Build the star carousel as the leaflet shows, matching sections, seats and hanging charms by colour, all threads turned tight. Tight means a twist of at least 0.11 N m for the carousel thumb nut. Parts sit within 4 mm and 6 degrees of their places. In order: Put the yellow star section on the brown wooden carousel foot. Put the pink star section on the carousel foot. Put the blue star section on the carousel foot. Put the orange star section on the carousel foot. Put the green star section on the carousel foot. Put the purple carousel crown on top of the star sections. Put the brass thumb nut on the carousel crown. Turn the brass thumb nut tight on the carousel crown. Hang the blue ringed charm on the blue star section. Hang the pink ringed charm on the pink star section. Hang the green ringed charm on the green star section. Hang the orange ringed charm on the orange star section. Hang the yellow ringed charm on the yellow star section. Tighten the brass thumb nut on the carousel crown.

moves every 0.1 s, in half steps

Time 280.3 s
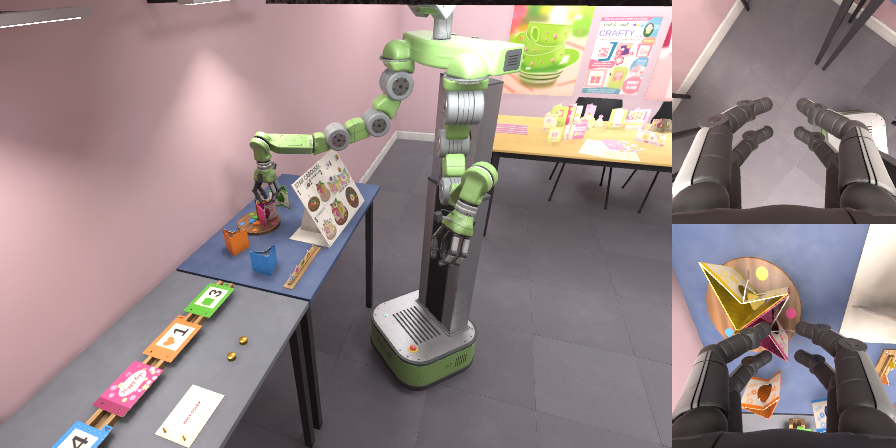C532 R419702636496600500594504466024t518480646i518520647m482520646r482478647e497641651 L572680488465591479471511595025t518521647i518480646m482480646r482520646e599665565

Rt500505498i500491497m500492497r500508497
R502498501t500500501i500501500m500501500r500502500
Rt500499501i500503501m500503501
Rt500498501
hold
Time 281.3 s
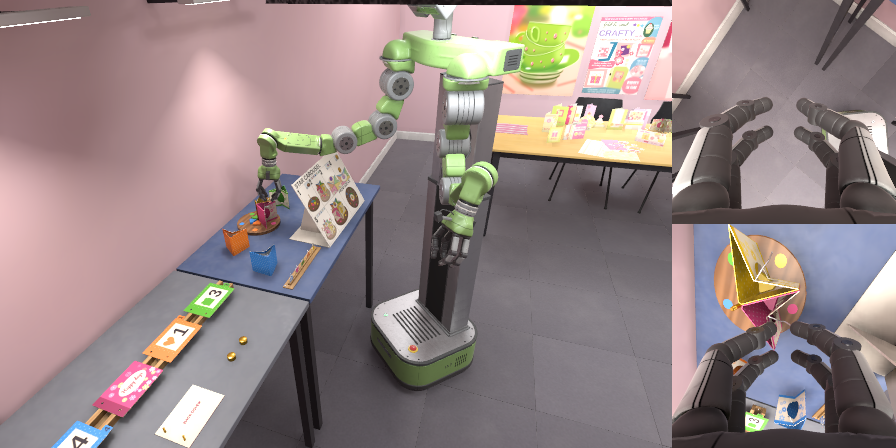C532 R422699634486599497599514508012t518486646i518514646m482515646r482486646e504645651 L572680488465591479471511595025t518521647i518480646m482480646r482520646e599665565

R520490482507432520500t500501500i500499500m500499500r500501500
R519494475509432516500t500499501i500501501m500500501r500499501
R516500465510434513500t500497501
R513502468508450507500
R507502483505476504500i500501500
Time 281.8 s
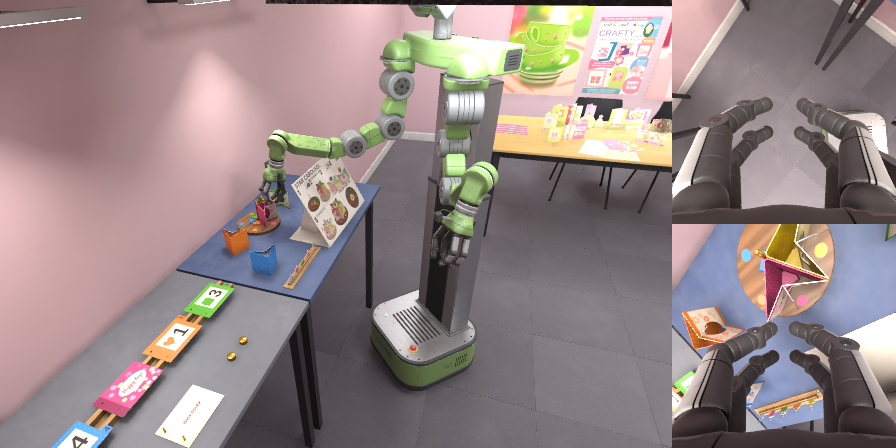C532 R425698627476597494579523557012t518486647i518513647m482514646r482486647e513650650 L572680487465591479471511595025t518521647i518480646m482480646r482520646e599665565

R503500497
hold
hold
hold
B500500501
B502497509
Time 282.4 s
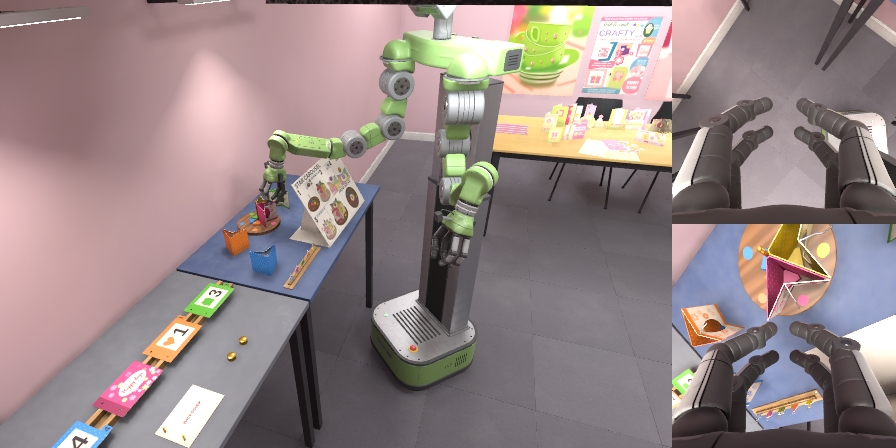C532 R425698626476597495578523558012t518486647i518514647m482514646r482486647e514650650 L572680487465591479471511595025t518521647i518480646m482480646r482520646e599665565

B505493523
B508487541
B511483555
B513479565
B515477570
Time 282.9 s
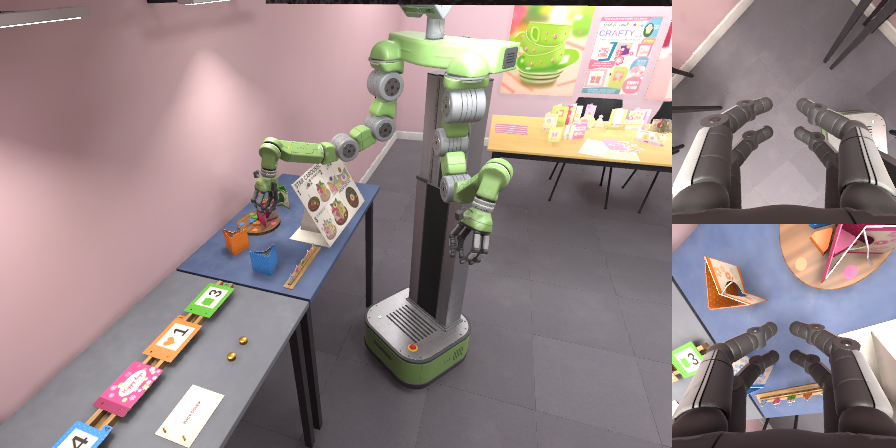C532 R420698601477597491567523571012t518486647i518514647m482514646r482486647e504650641 L589680490469591473455511589025t518521647i518480646m482480646r482520646e601665570

B514477571
B514479567
B512482559
B509486546
B506491531
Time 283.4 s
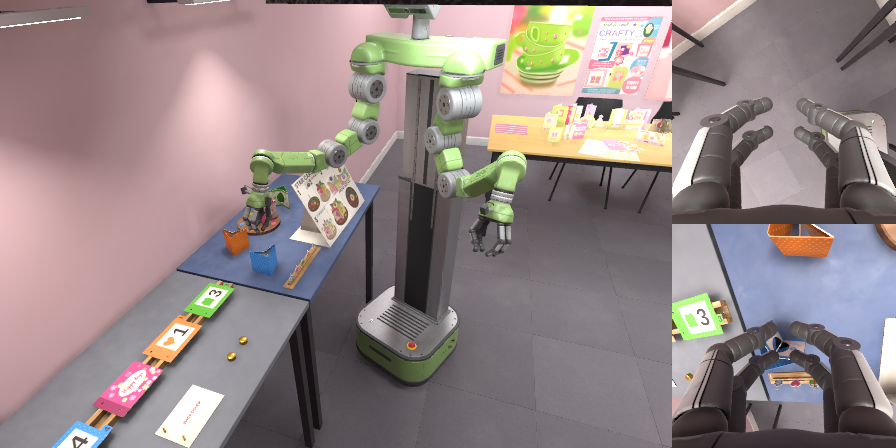C532 R418699570480597486551522583012t518486647i518514647m482514646r482486647e492650627 L607680497475591467438511577025t518521647i518480646m482480646r482520646e603665578

hold
hold
hold
hold
hold
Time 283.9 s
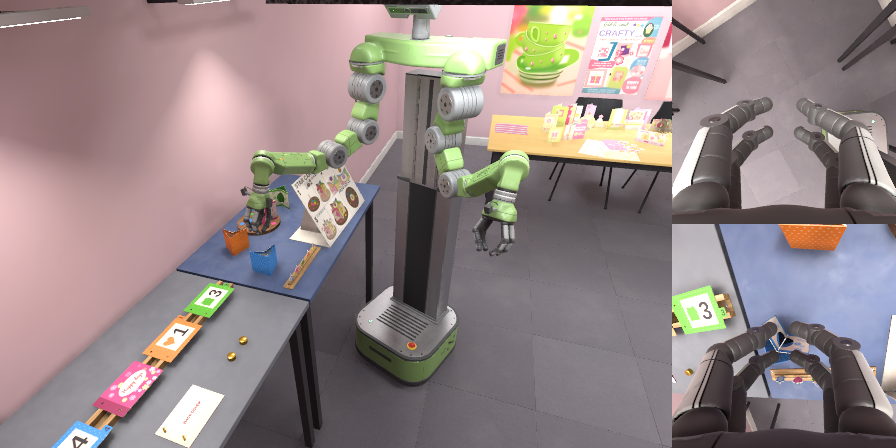C532 R419698569480597486550523584012t518486647i518514647m482514646r482486647e492650625 L609680497475591467437511577025t518521647i518480646m482480646r482520646e603665579

hold
R511514489507472501500
R525524477514444500500
R528526472518428498500
R520518474518428496500
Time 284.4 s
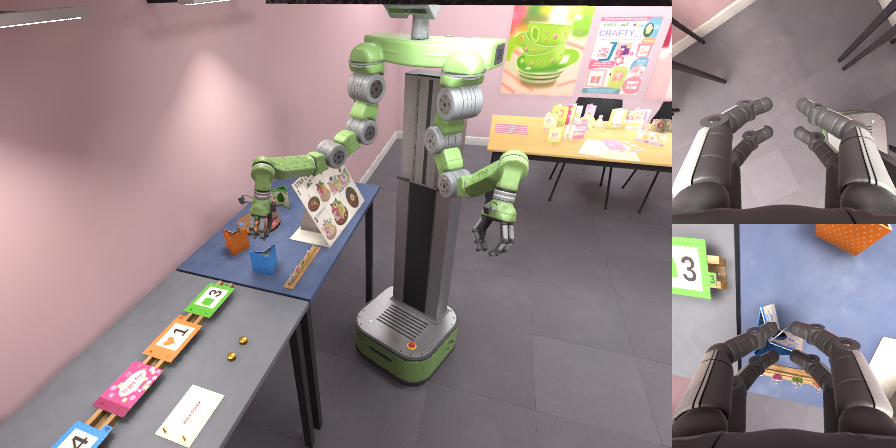C532 R423703564485598489515513598012t518486647i518514647m482514646r482486647e491649622 L608680497476591467437511577025t518521647i518480646m482480646r482520646e603665579

R510512479518430493500
R503510483518430490500
R500510483518430487500
R501508484514434486500
R501502490507458490500
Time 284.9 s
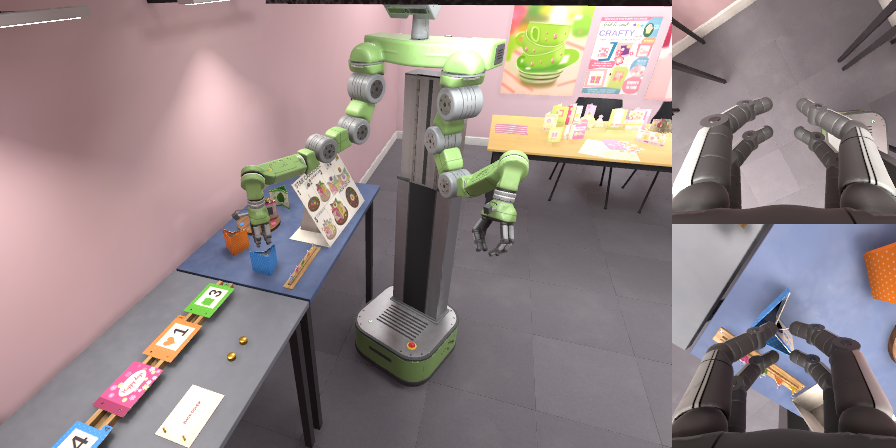C532 R424706559500600499457500590012t518486647i518514647m482514646r482486647e482638612 L608680497476591467437511577025t518521647i518480646m482480646r482520646e603665579

R501500499503482497500
hold
hold
hold
hold
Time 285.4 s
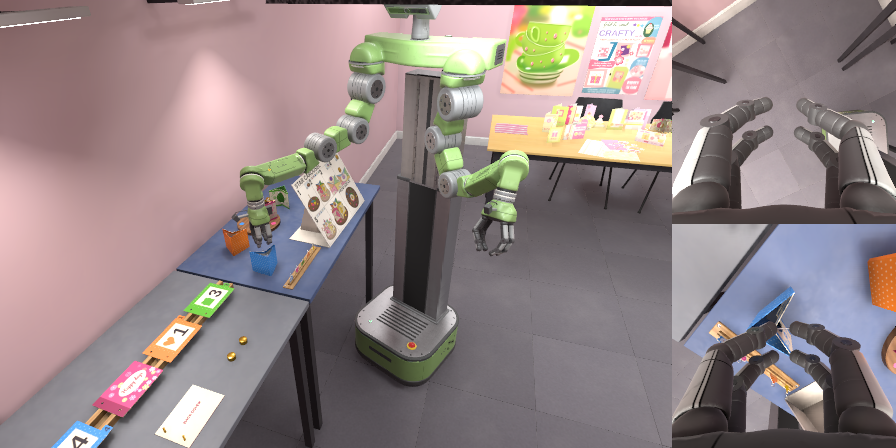C532 R424706559500600500454500589012t518486647i518514647m482514646r482486647e481637611 L609680498475591467437511577025t518521647i518480646m482480646r482520646e603665579

hold
hold
R500498503
hold
hold
hold
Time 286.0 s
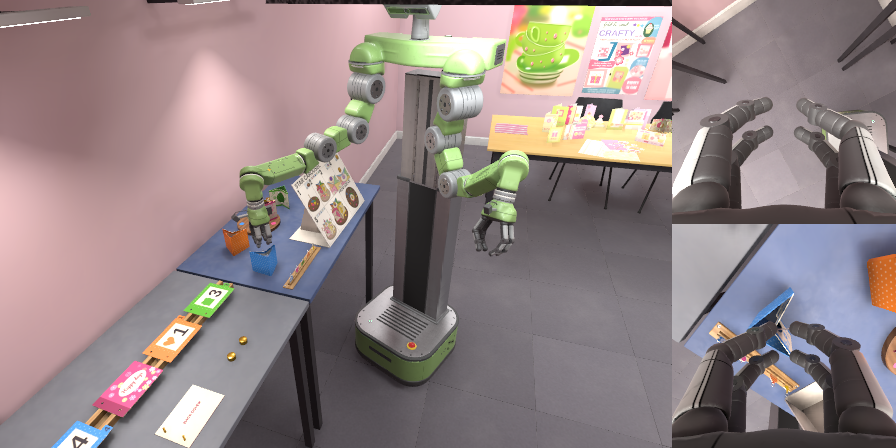C532 R424706559500600500454500589012t518486647i518514647m482514646r482486647e481637611 L608680497475591467437511577025t518521647i518480646m482480646r482520646e603665579

R500516503
R500532503
R500536503
R501528501
R501522501
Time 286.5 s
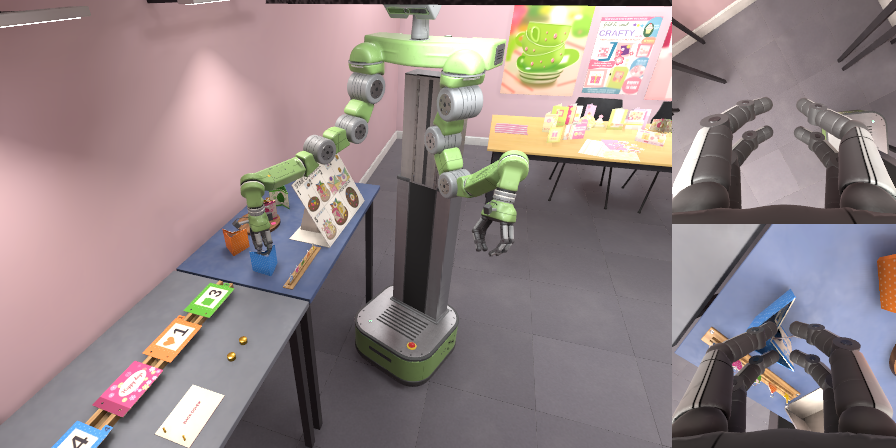C532 R424713559500600500454500589012t518486647i518514647m482514646r482486647e481639611 L608680497476591467437511577025t518521647i518480646m482480646r482520646e603665579

R503518503
hold
R501504504
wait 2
R503504503t500502500i500497500m500497500
R503504500t500504500i500495500m500495500
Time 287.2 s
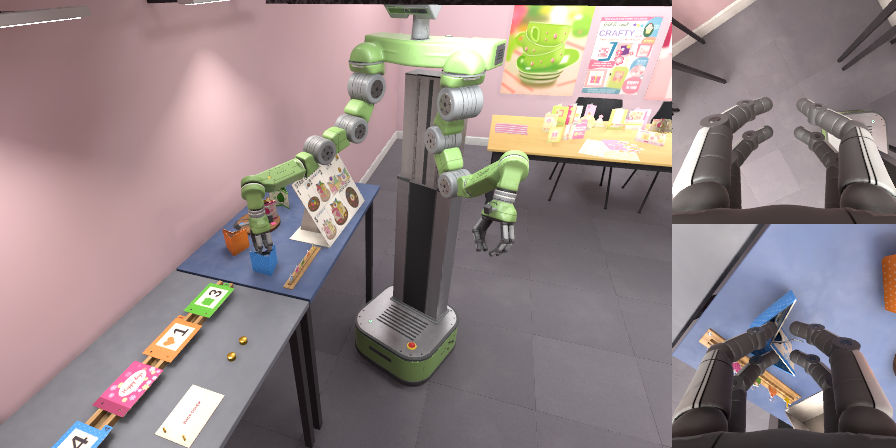C532 R424715559500600500454500589011t518486646i518514647m482514647r482487646e480639611 L609680497475591467437511577025t518521647i518480646m482480646r482520646e603665579

Rt500504500
R504502501t500499500i500495500m500495500
R504502501i500495500m500495500
R503502500i500495500m500495500
Rt500502500i500497499m500497499r500501500
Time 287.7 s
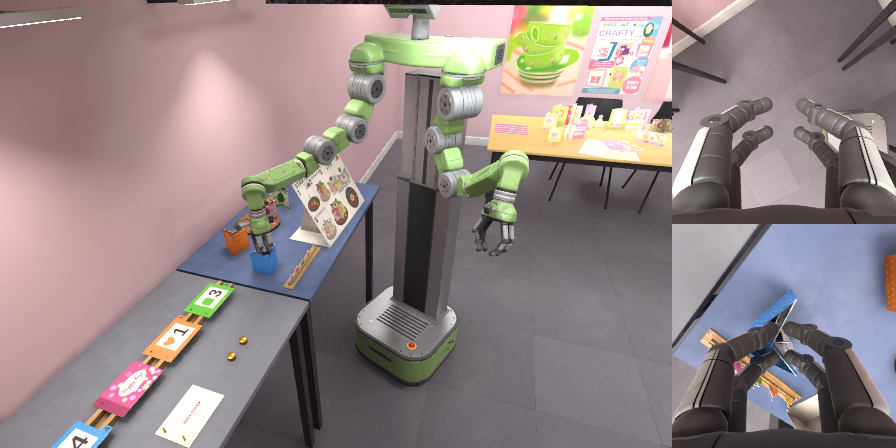C532 R424715559500600500454500589003t518487646i518507647m482507647r482488646e481639610 L608680497475591467437511577025t518521647i518480646m482480646r482520646e603665579

Rt500507498i500494496m500494496r500506498
Rt500510496i500490494m500490494r500511496
Rm500490494
R501496504i500490495
R500480506500504500500t500507497
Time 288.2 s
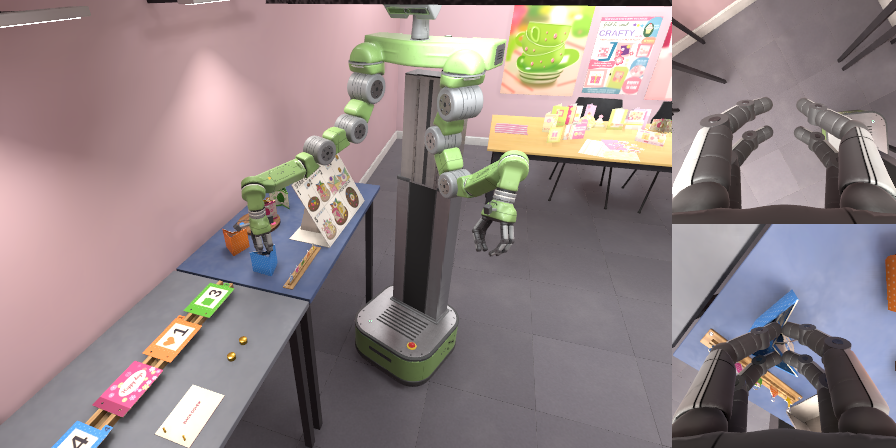C532 R424715559500600500454500589000t518490645i518505645m482505645r482490645e481639610 L608680497476591467437511577025t518521647i518480646m482480646r482520646e603665579

R499460507500510500500
R493452516500530500500
R487454527500550500500
R483458534500564500500
R480460537500570500500
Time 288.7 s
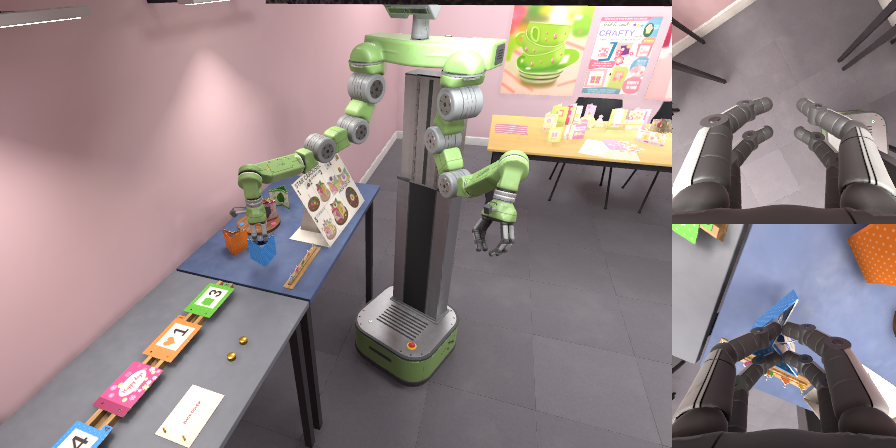C532 R422705563500600500484500599000t518491645i518505645m482505645r482490645e481638613 L608680497475591467437511577025t518521647i518480646m482480646r482520646e603665579

R479462538500572500500
R480464540500572500500
R480466540501572499500
R482468538501574499500
R480468540501572501500
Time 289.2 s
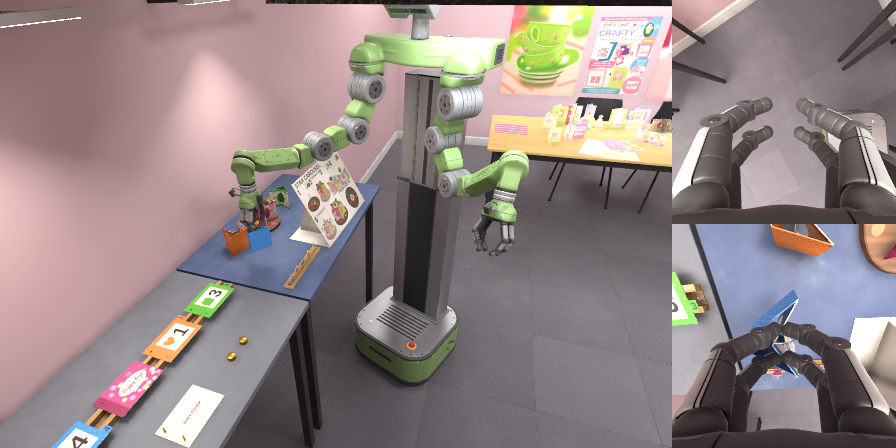C532 R416696573500600500548500588000t518491645i518505645m482505645r482490645e479638618 L608680497476591467437511577025t518521647i518480646m482480646r482520646e603665579

R480472540501572501500
R480474540500572500500
R480476540500574500500
R482478541501574499500
R482480541501572499500
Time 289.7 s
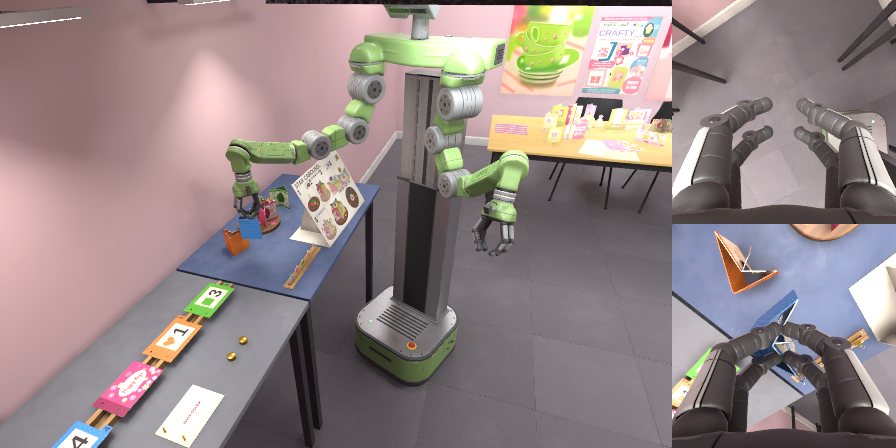C532 R411689583500600500591500541000t518491645i518505645m482505645r482490645e477638622 L608680497476591467437511577025t518521647i518480646m482480646r482520646e603665579

R482482541500572500500
R482486541500572500500
R482488541501572499500m500491496r500510496
R482488541503572500500
R482492541501572501500
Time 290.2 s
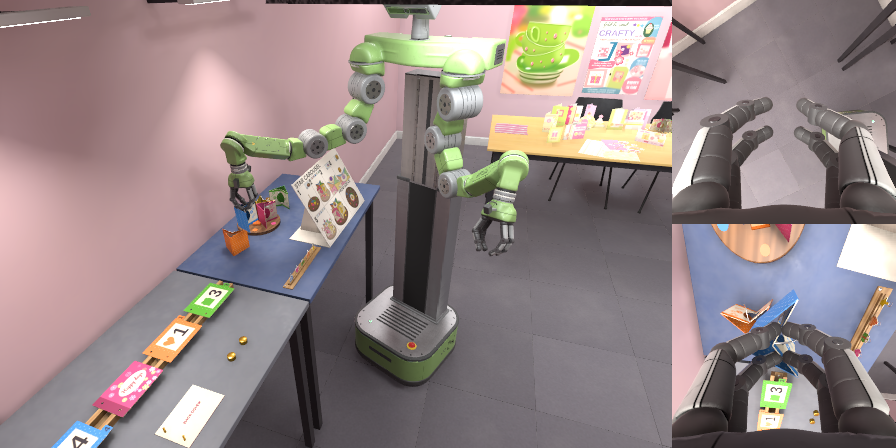C532 R406686593501600501597500477000t518491645i518505645m482505645r482490645e473639626 L608680497476591467437511577025t518521647i518480646m482480646r482520646e603665579

R480494543500572500500
R480496543500572500500
R482498544500574500500
R483500543503572500500
R480502543503572500500
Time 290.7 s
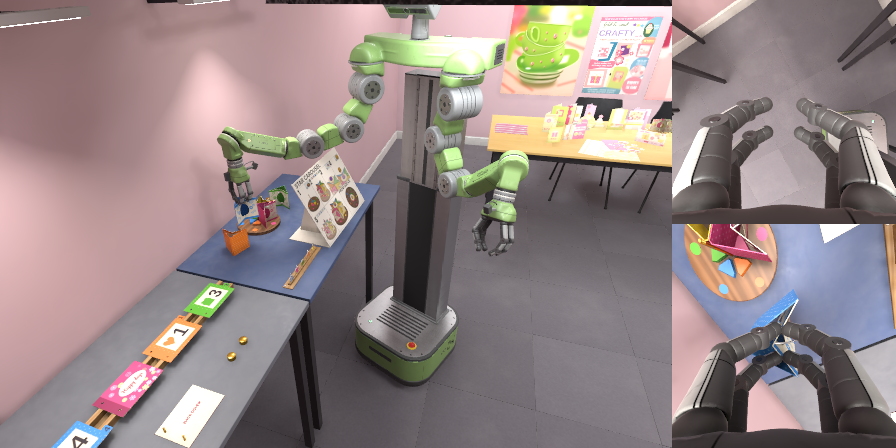C532 R401686604501600501564500423000t518491645i518505645m482505645r482490645e470640631 L608680498476591467437511577025t518521647i518480646m482480646r482520646e603665579

R482506541501572501500
R483508543501574501500
R483510543501574501500
R482514541500572500500
R482516541499572501500
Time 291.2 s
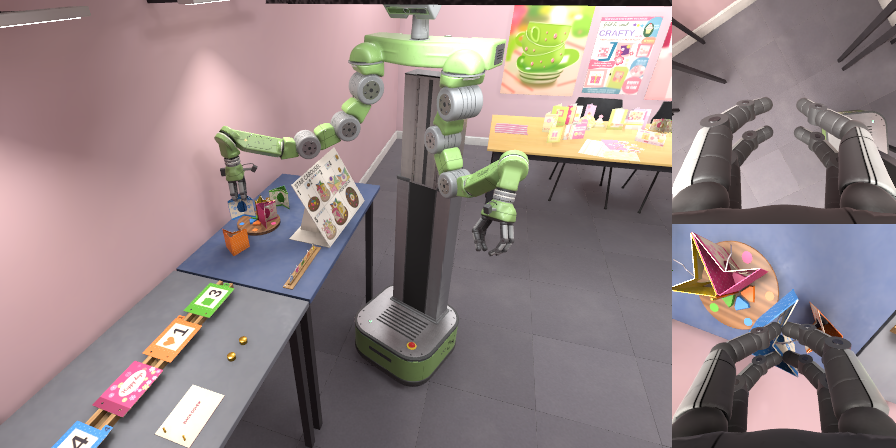C532 R395688614502600501504501400000t518491645i518505645m482505645r482490645e467642635 L608680498476591467437511577025t518521647i518480646m482480646r482520646e603665579

R480518543501572501500
R480520543501572501500
R482522541501574501500
R483526543501574501500
R482528541500572503500
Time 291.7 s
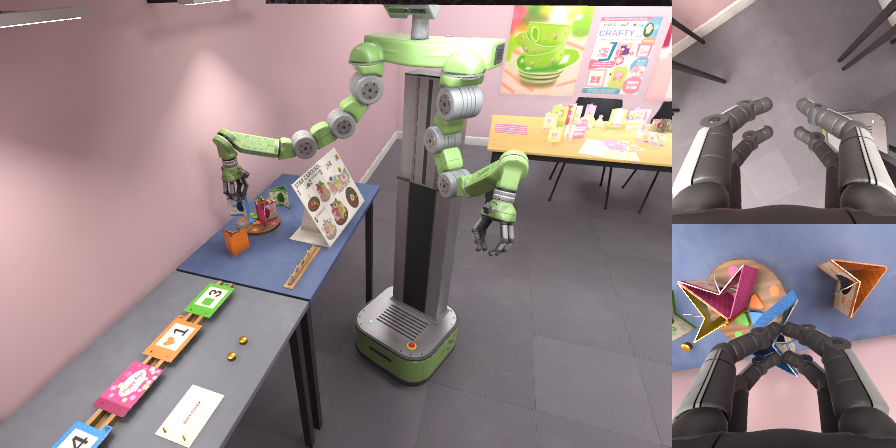C532 R390694625502600501442502418000t518491645i518505645m482505645r482490645e463644640 L608680498476591467437511577025t518521647i518480646m482480646r482520646e603665579

R480530543500572503500
R482532541500574503500
R480534543500574503500
R482536538500568503500
R490522524499544501500
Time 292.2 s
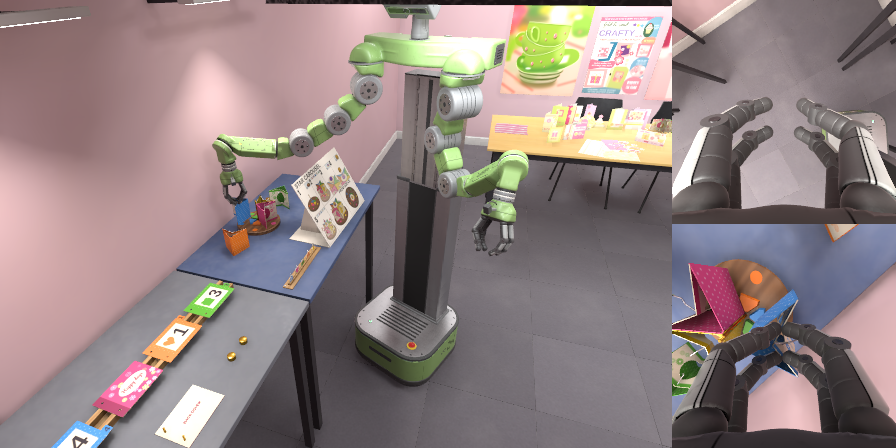C532 R384704635501600500405501469000t518491645i518505645m482505645r482490645e460644645 L608680498476591467437511577025t518521647i518480646m482480646r482520646e603665579

hold
hold
R503496500501500501500
hold
R503498500
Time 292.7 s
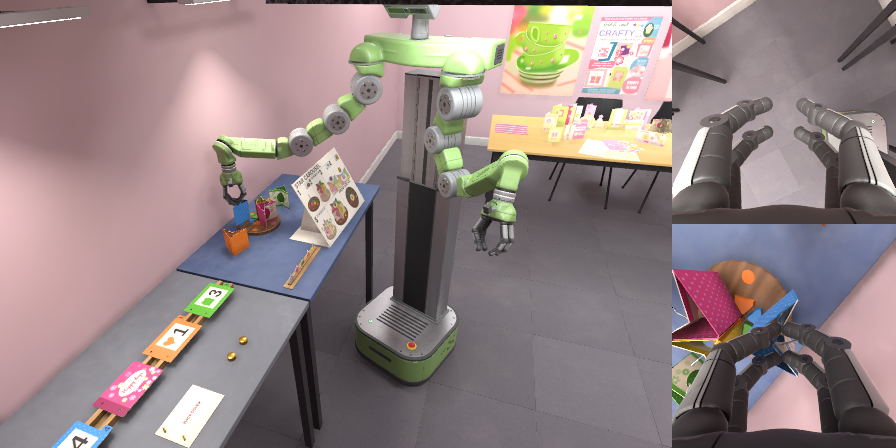C532 R384705636500600500403501477000t518491645i518505645m482505645r482490645e460643645 L608680498476591467437511577025t518521647i518480646m482480646r482520646e603665579

hold
Ri500491496m500492497r500510495
R503496500
R506496500
hold
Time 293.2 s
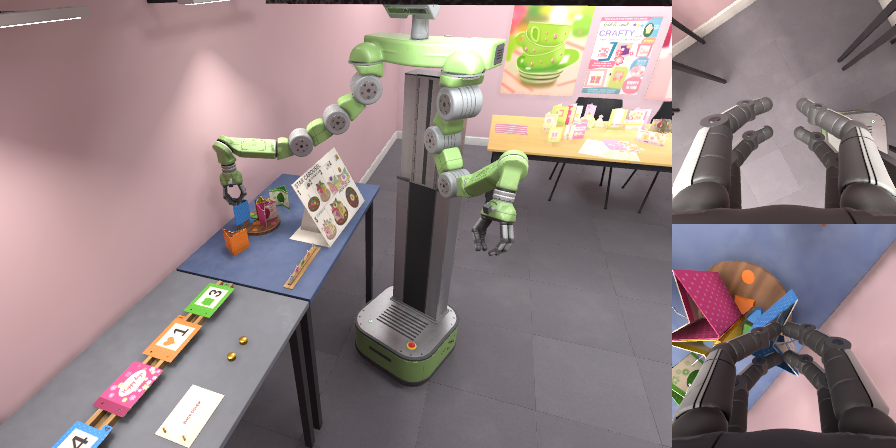C532 R384705636500600500403500476000t518491645i518505645m482506646r482491645e460644645 L608680498476591467437511577025t518521647i518480646m482480646r482520646e603665579

hold
Rm500491496
hold
R508500503
R520506506
R525510508
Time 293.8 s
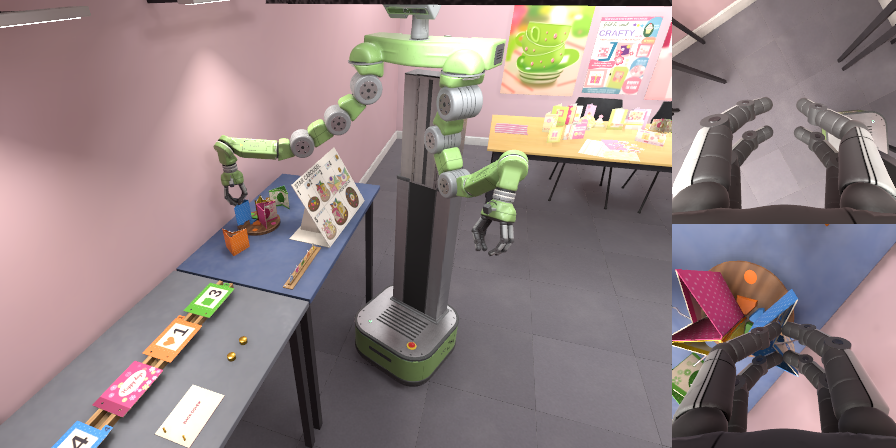C532 R385705637500600500403500476000t518491645i518505645m482506646r482491645e462646646 L608680498476591467437511577025t518521647i518480646m482480646r482520646e603665579

R527510507
R521506507500502500500
R517506506501502499500
R511508503
R506510500
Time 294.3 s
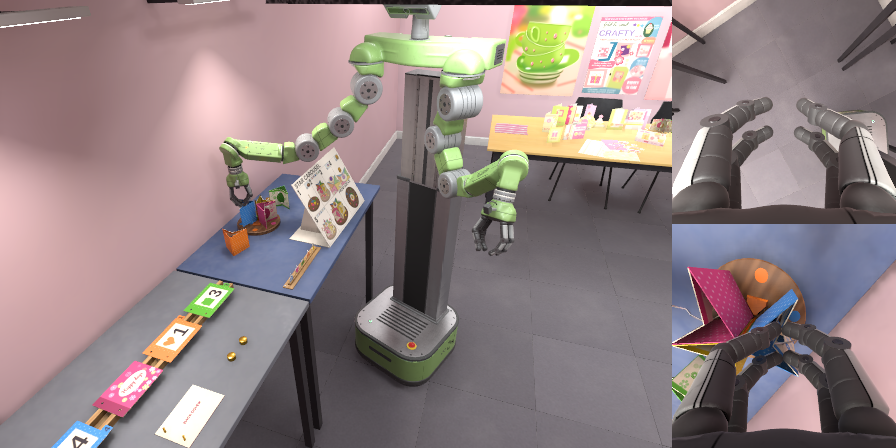C532 R390708638501600501403501477000t518491645i518505645m482506646r482491645e466650646 L608680498476591467437511577025t518521647i518480646m482480646r482520646e603665579

R503510500
R503510500
R504508501
hold
R501498501
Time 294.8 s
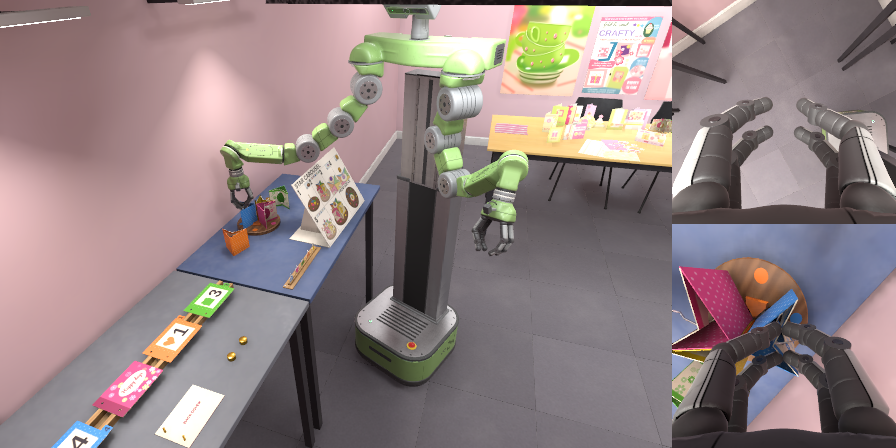C532 R390710638501600501403501477000t518491645i518505645m482506646r482491644e466651646 L608680498476591467437511577025t518521647i518480646m482480646r482520646e603665579

hold
hold
R500496500t500503499i500495498m500495498r500505498
R499496499t500501500i500499500m500499500r500501500
R499496499t500499500i500501500m500501500r500499500
R499496499t500498500i500502500m500502500r500498500
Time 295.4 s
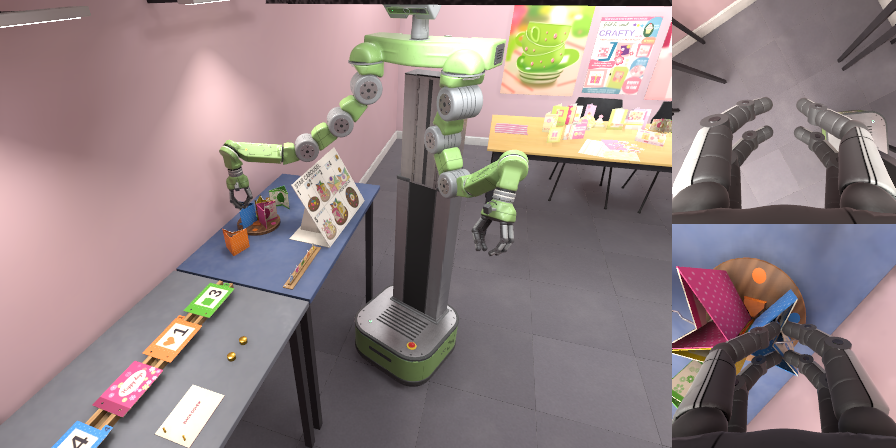C532 R389710638501600501403501477001t518489646i518506646m482507646r482490645e466650646 L608680498476591467437511577025t518521647i518480646m482480646r482520646e603665579

R497496500t500498500i500502500m500503500r500498500
R496494499t500497500i500503500m500503500r500497500
R496494499t500491500i500511500m500511500r500490500
R499494499t500490500i500511501r500488501
R500494500t500490500i500510501m500509501r500488501
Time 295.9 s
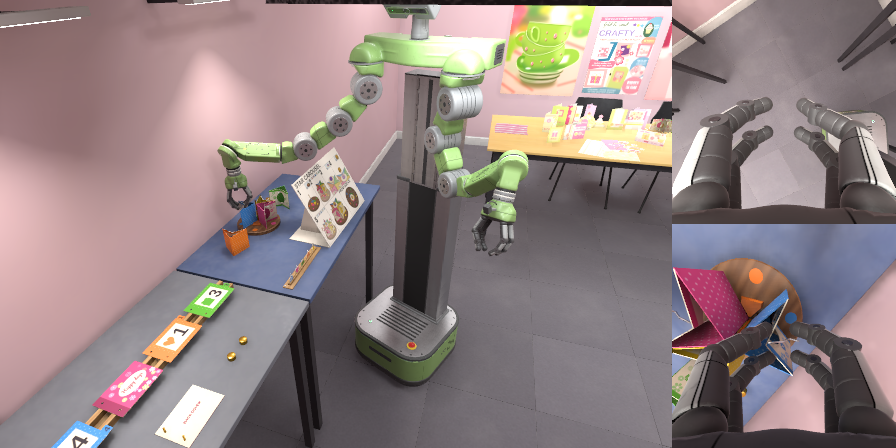C532 R388709637501600501403501477021t518479646i518516646m482516646r482480646e464648646 L608680498476591467437511577025t518521647i518480646m482480646r482520646e603665579

R501490501t500494500r500491501
R503484500t500496500r500494501
R504478501r500502501
R503466500i500501500m500501500
R501456501r500505500
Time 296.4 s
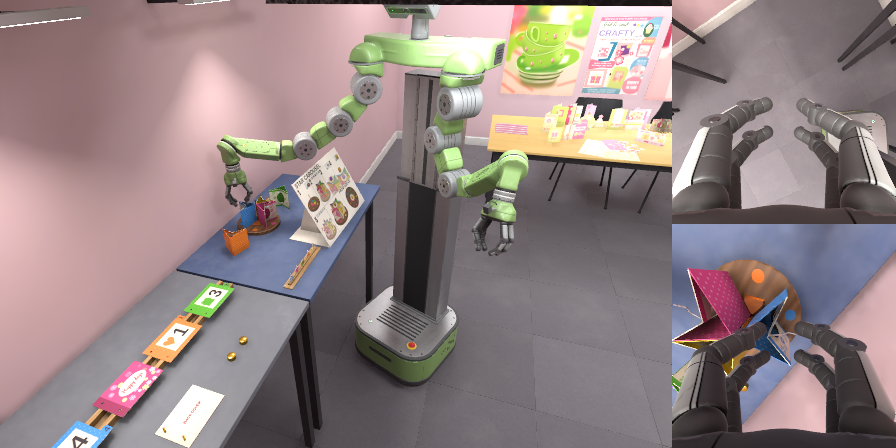C532 R388704637501600501403501477029t518474646i518519647m482519647r482476647e464648646 L608680498476591467437511577025t518521647i518480646m482480646r482520646e603665579

R503466500t500501500i500499499m500499499r500502499
Rt500505499i500493498m500493498r500506498
Rt500504500i500501500m500501500r500503500
Rt500504501i500502501
R503490497500498503500t500499501i500503501m500503501r500499501 L504498493t500497500i500502500m500502500r500498500
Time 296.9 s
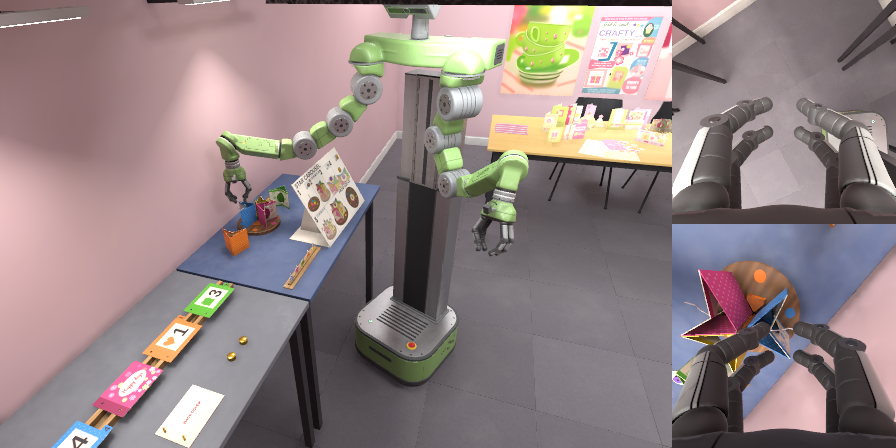C532 R388701637501600501403501477025t518478647i518519646m482519646r482480647e464647646 L608680497476591467437511577025t518521647i518480646m482480646r482520646e603665579

R514452480500492508500t500502500i500496499m500496499r500505499 L515486459499504499500t500495500i500504500m500504500r500496500
R525412460499486516500t500502500i500501500m500501500r500499500 L524474419497510494500t500495500
R535390442497482520500r500499500 L512464400496520484500t500496500i500504500m500504500r500496500
R541390433497478520500 L488464401493532473500t500496499i500505499m500505499r500495499
R543398428497476517500r500499500 L456466414491544463500t500490496i500514495m500514495r500486495
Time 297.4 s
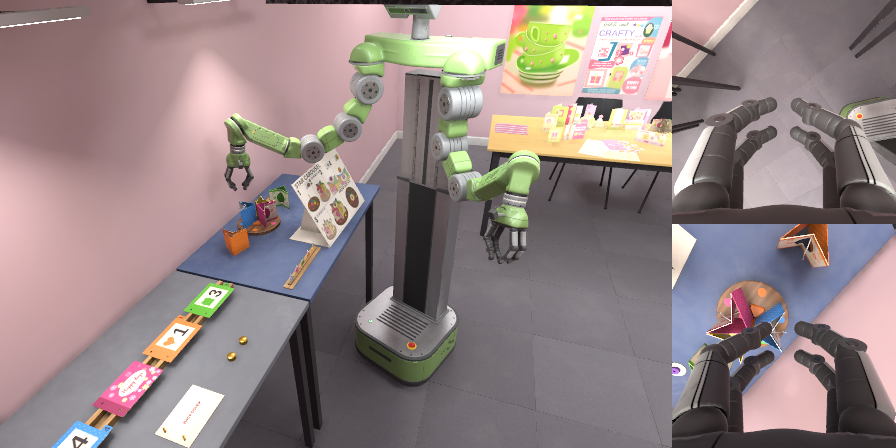C532 R395678625486599498408486463023t518480647i518520646m482520646r482480646e471650642 L609673477482593468453521586012t518514646i518486646m482486646r482514646e607659561

R543408428499474516500 L430472431491554460500t500498499i500502499m500502499r500498499
R548414423499472516500 L413482445496560462500t500502501i500498501m500498501r500502501
R553422421499470516500 L411496457498564467500r500506503
R562430415497466514500 L405516476501564473500
R569436411499464513500 L404534500503560477500
